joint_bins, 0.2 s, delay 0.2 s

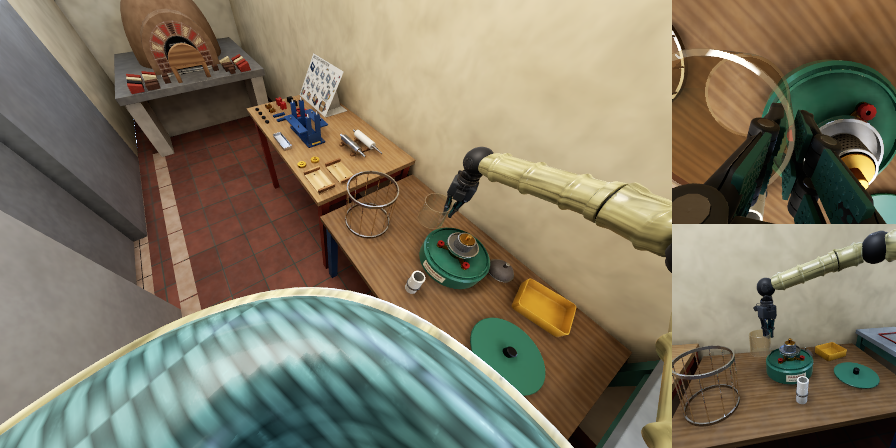R joints 93 10 67 72 -80 -70 51, 843 97 950, -1 -1 -100, 16 -99 1, 9. Torso joints 782. Base. Camera 107 49 1623, 46 40 -80, 66 -75 0

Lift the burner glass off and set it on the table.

118 114 126 107 127 131 124 1 126 128 128 128
